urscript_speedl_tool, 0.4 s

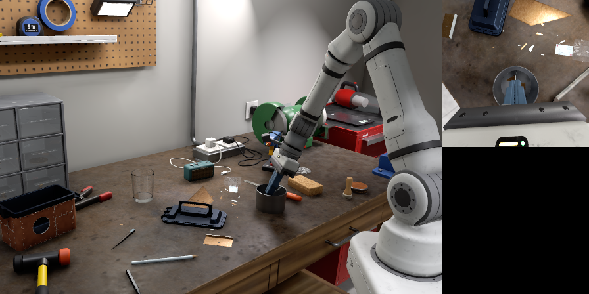R 174 522 1205, -37 93 -6, -17 0 99, 0. Camera 1481, 1 31 95, 100 -4 0

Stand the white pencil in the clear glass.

speedl(in_tool([0.000, 0.000, 0.000, 0.00, 0.00, 0.00]), a=5)
rq_move(208)
